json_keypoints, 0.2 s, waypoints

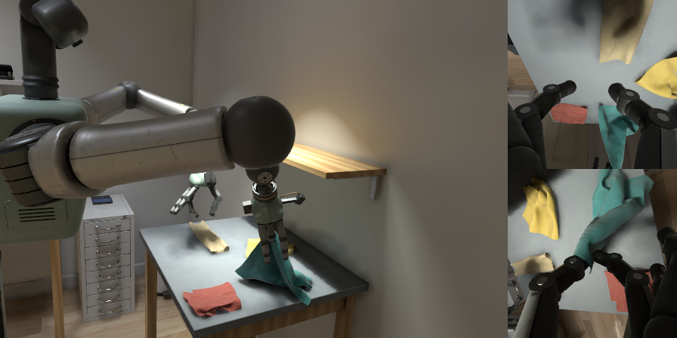R 573 -80 181, 34 36 -87, -17 -89 -43, 0, tips 0 -8 146, 23 77 145, 0 7 148, -23 78 145. L 490 237 136, 0 -28 -96, 100 2 -1, 37, tips 0 28 145, 23 -103 129, 0 -26 146, -23 -103 129. Base. Camera 136 -875 560, 42 88 -22, 91 -41 7
{"right": {"points": [532.7, -122.8, 285.3, 574.9, -71.3, 185.0, 571.5, -89.1, 176.4], "thumb": [0.0, -8.5, 146.1], "index": [23.0, 77.0, 144.8], "middle": [0.0, 7.3, 148.3], "ring": [-23.0, 78.0, 145.0]}, "left": {"points": [489.9, 270.0, 251.6, 518.3, 237.3, 136.1, 461.4, 236.3, 136.4], "thumb": [0.0, 28.2, 144.5], "index": [23.0, -102.6, 129.2], "middle": [0.0, -26.4, 146.3], "ring": [-23.0, -103.0, 128.9]}, "base": [0.0, 0.0, 0.000]}

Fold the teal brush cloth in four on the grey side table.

{"right": {"points": [534.6, -124.1, 301.6, 570.8, -67.6, 201.6, 565.6, -84.5, 192.2], "thumb": [0.0, 19.9, 128.7], "index": [23.0, 77.7, 144.7], "middle": [0.0, -34.2, 118.8], "ring": [-23.0, 78.1, 144.9]}, "left": {"points": [489.3, 274.9, 251.3, 518.6, 237.3, 137.5, 461.4, 236.3, 137.5], "thumb": [0.0, 28.2, 144.4], "index": [23.0, -102.2, 129.6], "middle": [0.0, -27.1, 146.3], "ring": [-23.0, -102.2, 129.6]}}
